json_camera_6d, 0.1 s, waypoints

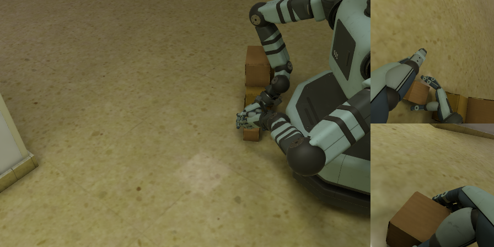R 257 15 1670, -4 97 25, -97 -9 21, 81, tips 13 -11 103, 18 89 104, 3 90 106, -10 90 102. L 244 -61 1477, 15 -63 76, 58 -57 -58, 25, tips 46 -87 62, 23 -120 82, 4 -129 86, -14 -122 82. Camera 1176, -8 -75 -66
{"right": {"position": [0.257, 0.015, 1.670], "rotation": [-0.226, 0.238, -0.945, -0.973, -0.090, 0.210], "gripper": 0.081, "thumb": [0.013, -0.011, 0.103], "index": [0.018, 0.089, 0.104], "middle": [0.003, 0.090, 0.106], "ring": [-0.010, 0.090, 0.102]}, "left": {"position": [0.244, -0.061, 1.477], "rotation": [-0.802, -0.529, -0.279, 0.578, -0.569, -0.584], "gripper": 0.025, "thumb": [0.046, -0.087, 0.062], "index": [0.023, -0.120, 0.082], "middle": [0.004, -0.129, 0.086], "ring": [-0.014, -0.122, 0.082]}}

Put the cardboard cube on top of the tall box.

{"right": {"position": [0.257, 0.017, 1.671], "rotation": [-0.227, 0.236, -0.945, -0.973, -0.089, 0.212], "gripper": 0.079, "thumb": [0.013, -0.006, 0.104], "index": [0.018, 0.084, 0.105], "middle": [0.003, 0.085, 0.105], "ring": [-0.010, 0.085, 0.102]}, "left": {"position": [0.244, -0.061, 1.477], "rotation": [-0.800, -0.532, -0.278, 0.581, -0.569, -0.583], "gripper": 0.025, "thumb": [0.046, -0.087, 0.063], "index": [0.023, -0.120, 0.081], "middle": [0.004, -0.128, 0.086], "ring": [-0.015, -0.121, 0.082]}}
